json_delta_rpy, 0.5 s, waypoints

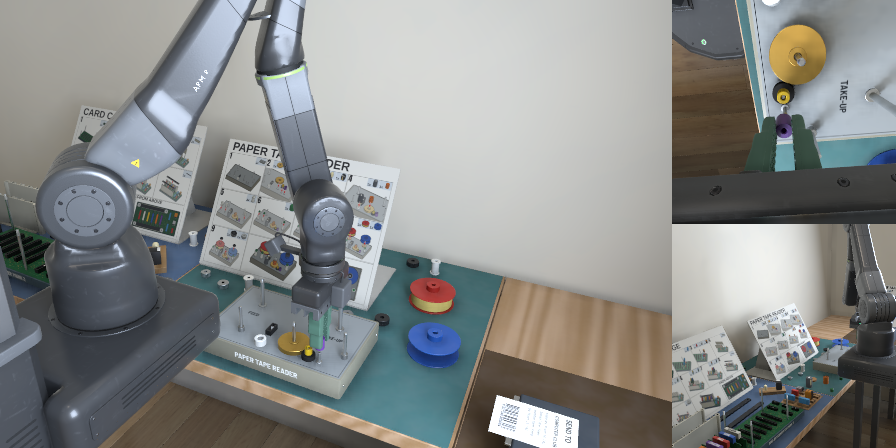R 220 -282 840, 0 0 -100, 100 0 0, 14. Base. Camera -429 -590 1389, 82 37 -43, 42 -91 4

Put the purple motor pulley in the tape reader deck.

{"arm": {"position": {"x": 1.1, "y": 0.4, "z": -1.2}, "grip": 0.00}, "base": {"forward": 0.0, "left": -0.1, "turn_left": 0.0}}
